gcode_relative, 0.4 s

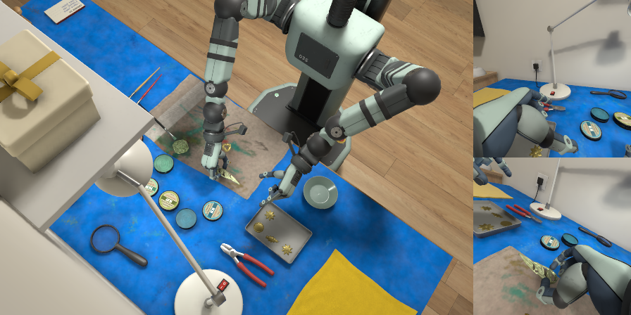R 596 -7 26, -5 45 -89, 99 13 1, 11, tips 15 22 91, 15 54 93, 5 37 56, -8 35 50. L 601 140 137, 51 -59 -63, -80 -59 -10, 52, tips 13 5 104, 12 -83 105, 5 -37 62, -8 -34 55. Camera 1026 290 1291, -36 -21 -91, -62 78 6

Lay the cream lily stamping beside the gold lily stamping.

T1 G91 G1 X-29.1 Y21.6 Z-14.8 A0.2 B0.4 C-0.1 S0.0
T2 G91 G1 X-0.2 Y0.3 Z0.1 A0.0 B0.0 C0.0 S52.5
